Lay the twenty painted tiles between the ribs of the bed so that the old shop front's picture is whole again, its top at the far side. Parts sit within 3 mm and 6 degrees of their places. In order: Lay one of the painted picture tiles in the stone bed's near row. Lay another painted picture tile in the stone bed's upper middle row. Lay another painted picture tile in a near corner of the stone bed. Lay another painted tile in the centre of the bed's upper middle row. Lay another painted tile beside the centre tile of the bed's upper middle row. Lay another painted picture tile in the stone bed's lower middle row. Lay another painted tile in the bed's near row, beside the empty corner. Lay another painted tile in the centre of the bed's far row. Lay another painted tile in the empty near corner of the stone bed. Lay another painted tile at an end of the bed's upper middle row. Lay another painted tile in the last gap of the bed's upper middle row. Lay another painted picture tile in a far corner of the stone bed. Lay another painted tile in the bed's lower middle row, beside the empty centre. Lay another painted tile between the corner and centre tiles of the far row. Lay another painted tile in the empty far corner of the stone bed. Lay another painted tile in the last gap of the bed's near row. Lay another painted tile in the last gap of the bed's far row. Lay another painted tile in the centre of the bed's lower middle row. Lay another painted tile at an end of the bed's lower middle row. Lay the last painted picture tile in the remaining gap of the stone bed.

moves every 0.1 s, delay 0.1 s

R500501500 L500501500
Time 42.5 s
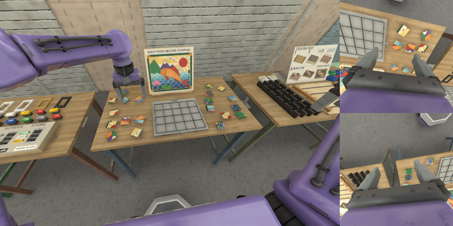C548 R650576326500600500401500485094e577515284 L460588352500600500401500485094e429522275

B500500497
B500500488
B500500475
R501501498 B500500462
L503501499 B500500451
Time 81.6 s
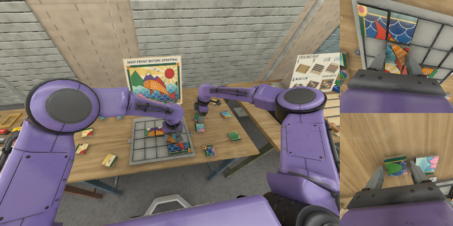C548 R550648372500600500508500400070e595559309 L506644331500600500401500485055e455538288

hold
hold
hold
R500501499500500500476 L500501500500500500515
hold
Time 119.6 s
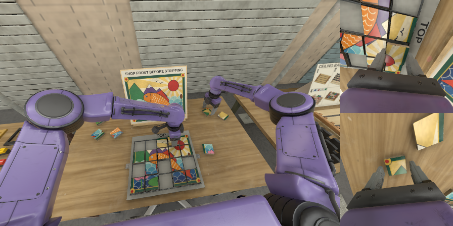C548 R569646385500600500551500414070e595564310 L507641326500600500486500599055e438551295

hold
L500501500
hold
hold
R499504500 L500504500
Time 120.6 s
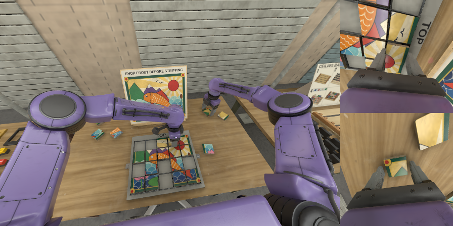C548 R568648385500600500551500414070e594565311 L507643326500600500486500599055e438552296

hold
R500501499500500500476 L500501500500500500515
hold
R500501500
hold
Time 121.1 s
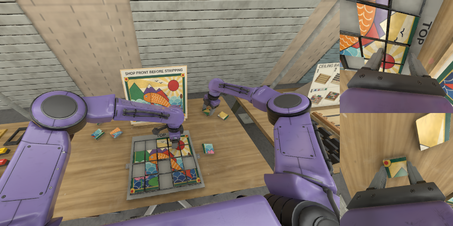C548 R569649385500600500551500414056e594566311 L507644327500600500486500599070e438553296

hold
hold
R500490500 L499494500
R498480498 L497488500
R491472490500497500500 L487487502500498500500
R481472478500493500500 L473491504500494500500
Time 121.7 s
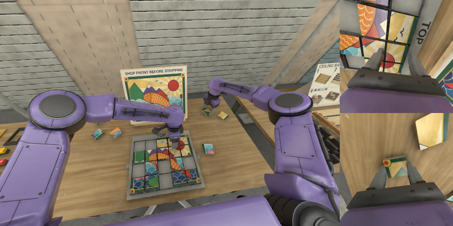C549 R568646385500600500551500414055e594564310 L507642326500600500486500599070e438552295

R464478463500487500500 L451495508500490500500e461490491
R450485451500482500500e514479487 L432496513500486500500e448491487
R439492443499478500500e508482490 L420497516500484500500e441493482
R434495441499477500500e501485495 L416497519500483500500e442494478
R432497443499476500500e491486500 L416498520500484500500e447498477
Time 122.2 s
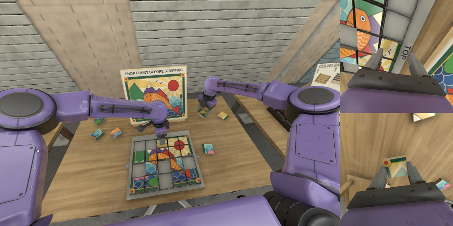C548 R554638371500600501566500425055e599556306 L487639331500600500472500596070e422548291

R432498445499477500500e483487505 L417499521500485500500e451501476
R430499448499476500500e475488509 L417500523500486500500e457504477
R428500451499477501500e467490512 L418501525500486501500e462507478
R426501454500476501500e459492514 L418501526499487501500
R425502456500477501500e453495515 L418502527499488501500
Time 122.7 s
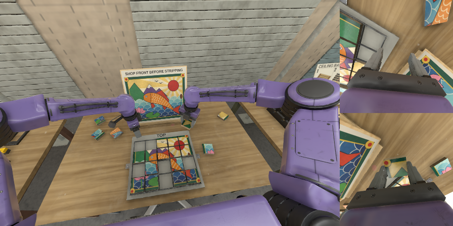C548 R525636348501600500587500451055e592551308 L452638340501600501451500587070e401549282

R423502459500477501500e447497514 L419503529500490500500
R422503462499477500500e440501513 L419503531500490501500
R420503465500476500500e435505510 L420504532501491501500
R418504467500476500500e432510506 L421504534500492501500
R417505470500477501500e431515502 L422507535501493500500
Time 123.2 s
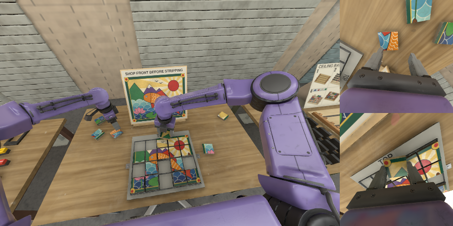C548 R494637332501600500598499483055e569550314 L418639352500600500438501579070e393556277

R420506473500478501500 L426508535501494500500
R434507480500482501500 L440512529501495501500
R452508486500487501500 L458515522
R474509493 L479515513
R489510497 L493513506
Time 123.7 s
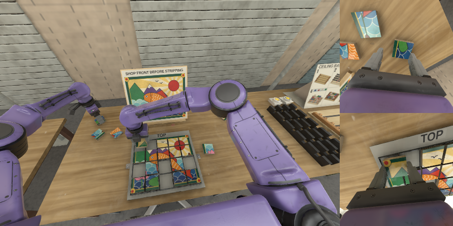C548 R464639321501600500599499512055e543557313 L389643364501600500432501573070e397567283

R498508500 L500508503
L502505501
hold
hold
hold
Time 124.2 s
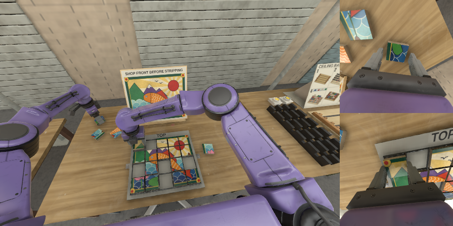C548 R461642320500600500599500514055e539559312 L387646366500600500432500573070e398570285

R500505499 L500505501500498500500
R501510499 L500509501
R500513499 L500511501500498500500
R500512500 L500509501
R500508500 L500506500500499500500
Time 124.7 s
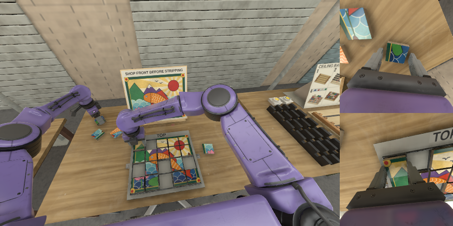C548 R461644320500600500599500514055e539560312 L387648366500600500430500572070e399571286

hold
R501503500500500500500
hold
R500501500500500500515 L500501500500500500476
L500500500
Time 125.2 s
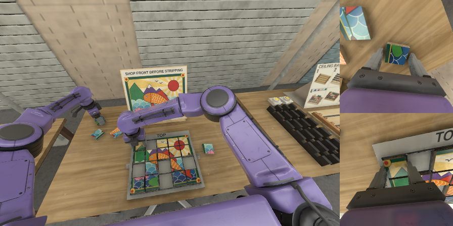C548 R461646320500600500599500514055e539561312 L387649366500600500430500571070e399572286

hold
hold
hold
hold
R500494500 L500490500
R502488500 L502479499
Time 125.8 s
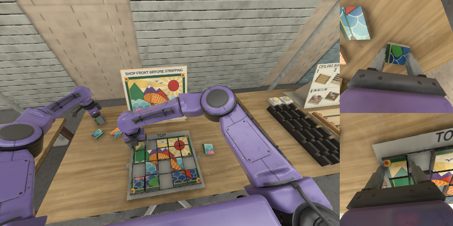C548 R461646320500600500599500514070e539561312 L387649366500600500430500571056e399572286

R512484505500506500500e515489502 L510472492500502500500
R526485510500514500500 L522472482500504500500
R547489519500526500500 L539478468500507500500e474465471
R565493527500535500500 L555485457499509500500e474467467
R577496532500541500500 L565492449499510500500e477472468
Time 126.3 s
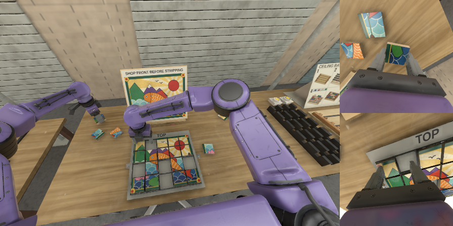C548 R471640324500600500600500496070e546556313 L395639360500600501433499574056e394562280

R581497534499544500500 L569495446499511499500
R582498534499545500500e564482492 L570497445499511499500
R582498534499545500500e561485488 L569498445499511499500
R582499534500545499500e558488485 L569499445499511499500
R582500534500545499500 L569499445499511500500
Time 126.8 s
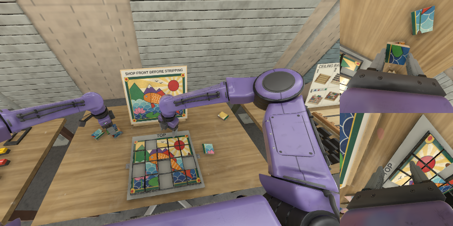C548 R504638339499600500578501437070e572547312 L423637338500600501445499584056e387552269

R583501534500545499500 L569500445499512500500
R583501534500545499500 L569501445499512500500e513484506
R583502535500545499500 L569502445499511499500e518485511
R582502535500545499500e537503482 L569502445499511499500e524485516
R582503535500545499500 L569502445500511499500e532483520
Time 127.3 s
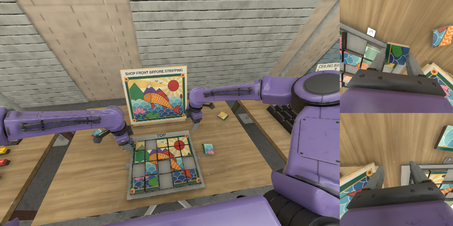C548 R538638353499600500523500403070e592545305 L452636316500600500460500592056e391545270

R583503535500545499500 L569503445500512500500e540483524
R583504534500545499500 L569504445500512500500e548484527
R583505534500545500500 L569505445499512499500
R581506534500544500500 L568505445499511499500
R578508533500542499500 L566506447499511499500e566491523
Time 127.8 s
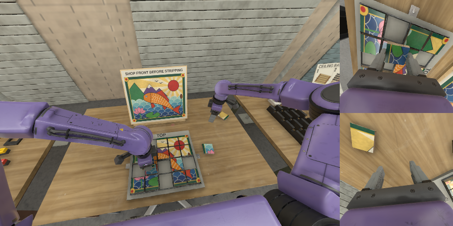C548 R572639368499600500459499409070e604548299 L480637293499600501475499597056e408538280

R563512527500534499500 L554507457499509499500
R546515519500525499500 L539508469499506499500
R524516510 L522510483499503499500
R509513505501506499500 L509511492
R501509502 L503509497
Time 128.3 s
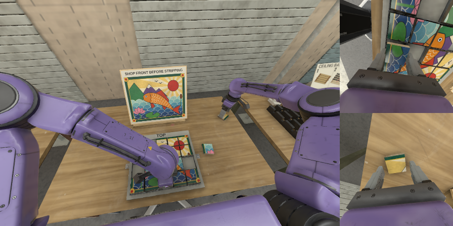C548 R593644377499600499426499432070e604554301 L498640279499600500485500599056e430536287

hold
R500502500
hold
hold
hold
R500504499500499500500 L499506500
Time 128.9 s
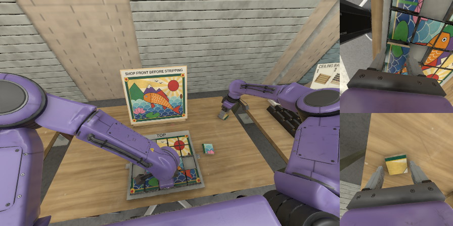C548 R594646377500600500426500433070e604555302 L499642279500600500485500599056e432537288

R500508498 L499510500
R500509497 L499513500
R500508498 L500512500
L500509500
hold
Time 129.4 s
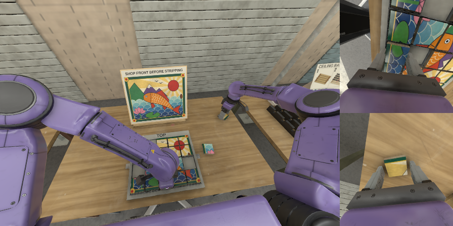C548 R594648376500600500426500432070e604556302 L498645279500600500485500599055e434539289

hold
R500501500
R500501500500500500476 L500501500500500500515
hold
hold
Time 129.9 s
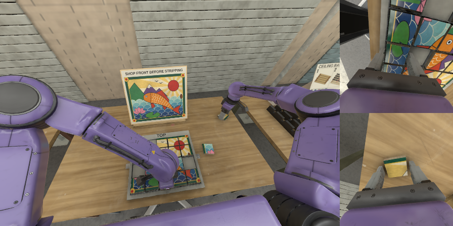C548 R594648376500600500426500432056e604556302 L498646279500600500485500599071e434539289

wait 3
R500490500 L500494500e493498498
R498480499500498500500 L498488501
R489473495500493500500 L490484508500503500500
R474473489500484500500e505484489 L478485516500507500500
R453480479500472500500e504484490 L461488532501513500500
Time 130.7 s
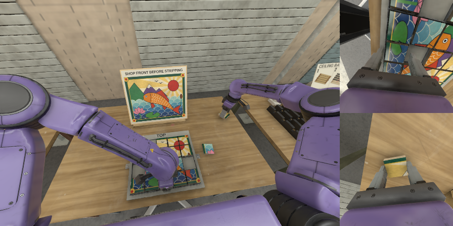C548 R593643376500600500428500431055e605553301 L498643279500600500486500599070e431538288

R435486472500461500500e501485492 L446492544500517500500
R424492466499454500500e496486496 L436495553500520500500
R420495464499451500500e491488501 L432497555500521500500
R419497463499450500500e486490506 L431499555501521500500
R419498463500450500500e481492510 L431500556501521501500
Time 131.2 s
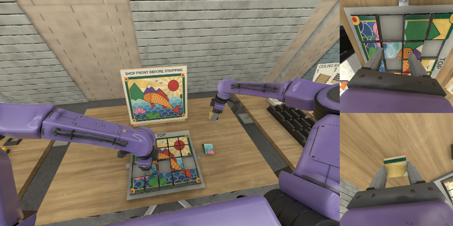C548 R568637365500600500473500404055e605547298 L477638297501600500509500600070e405543281

R419499463500450501500e476494513 L431502556501521501500
R419500463500450501500e471496516 L431503557500521501500
R420501464499450501500e466498518 L430504557500521501500
R419501464500451501500e461499519 L431505557501521501500
R420503464500451501500e457503520 L431507556501521501500
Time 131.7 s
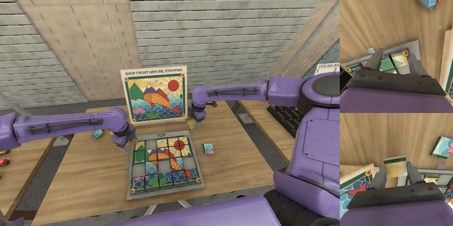C548 R535636349500600500544500410055e594545304 L448638320501600499539500592070e388554271

R419503463500451501500e452506520 L435509554501520500500
R419504463500450501500e448510519 L447513544501517500500
R419504463500450501500e444512516 L462516532501512500500
R420505464500451501500e441515513 L479516518501507501500
R423505465500453501500e441518510 L491514508
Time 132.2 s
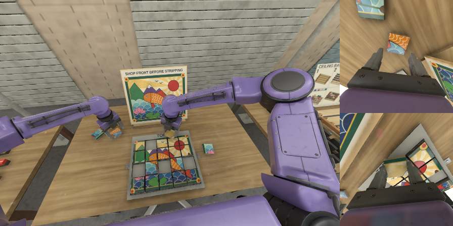C548 R501637334501600500593500463055e574547312 L424642340501600499562500579070e385562270

R438505471500462501500
R455505479500473501500 L500505501
R475508489500485501500
R489509496
R497509499 L501501500
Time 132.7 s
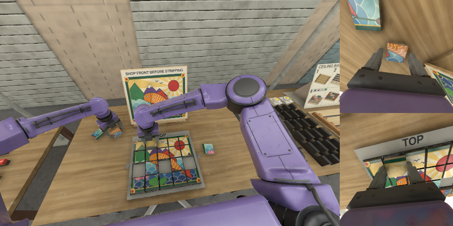C548 R477639323500600500599500513055e555553315 L421646342500600500564500577070e385564272

R500505501
hold
hold
hold
R501504500 L500504499
R501508500500501500500 L501508499
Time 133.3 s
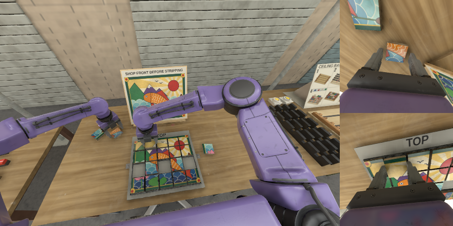C548 R476641323500600500599500515055e554555315 L421646342500600500564500577070e385564271

R501510499 L501509499
R501509499 L500508500
L500505500
R500504500
R500502500
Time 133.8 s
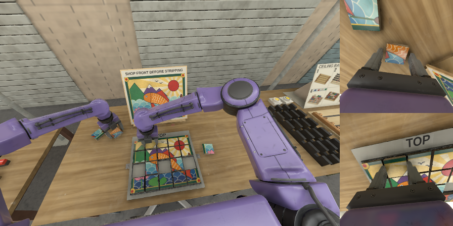C548 R477644322500600500599500514055e553556315 L421648342500600500564500577070e385565272

hold
hold
R500501500500500500515 L500501500500500500476
hold
hold
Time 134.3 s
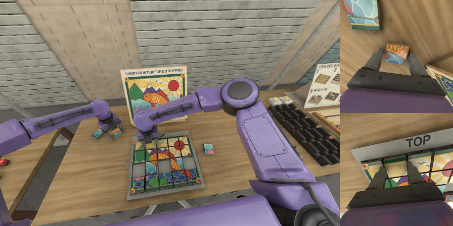C548 R476644322500600500599500514070e553556315 L422649342500600500564500577059e385565272

hold
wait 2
R500494500 L500490500
R502488500 L502480499
R512486499 L509473494500502500500
R526490497500501500500e527490499 L521474486500506500500
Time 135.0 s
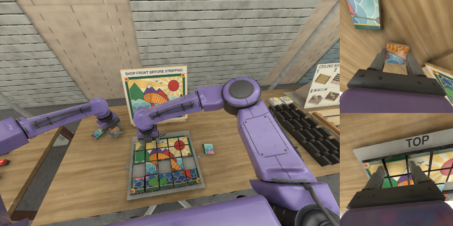C549 R477642322500600500599500514070e553555315 L422645342500600500564500577055e385564271

R548493496500503500500e546489498 L538479475500511500500
R566495496499504500500e562488494 L553485466500515500500
R577496495499504500500e572487488 L562491460499517500500
R582497494499504499500e576491482 L566495457499518500500e510491509
R582499493500504499500e578496475 L566497456500519500500e515491514
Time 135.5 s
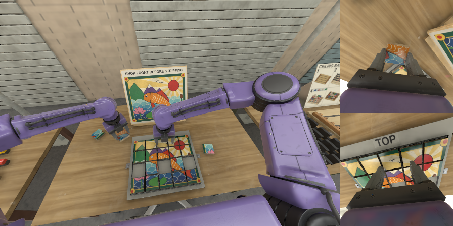C548 R499638321499600500600501510070e572550313 L440637330500600500576500564055e386558270

R582500494500504499500e578501468 L566499456500519500500e519491518
R582502494500504499500e578507461 L566500457500519499500e525490522
R582504494499504499500e576514453 L566501457499519499500e531491526
R582507494499505499500e573523445 L566503457499519499500e536492528
R578511494499504499500e567531440 L566504457500518500500e543493530
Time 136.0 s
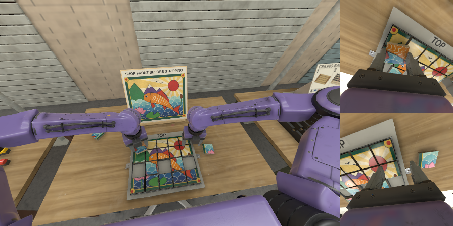C548 R533638319499600500600501504070e605552300 L468636312500600500591500541055e394555278

R563514494500504499500 L565506457500518500500
R545517495 L562506459500517499500
R525517498 L551507466499515499500
R511515500 L535507476499511499500
R503510500 L519508487
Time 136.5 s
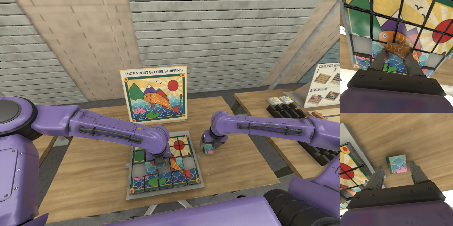C548 R554644318499600500600501500070e625564281 L492638296499600500598501517055e413552290

L508510495
hold
R500501500
hold
hold
R499505500 L500505501e499504501
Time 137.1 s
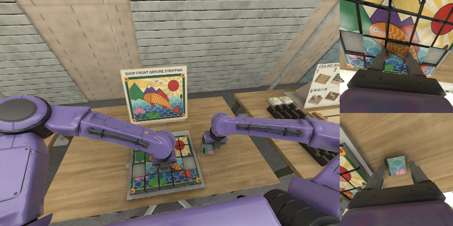C548 R555645317500600500600500500070e626564281 L496641294500600500599500514055e419554293

R498509499 L499508501501500500500
R499510499 L499510501
R499508499 L499509501
R500505500 L500507500
hold
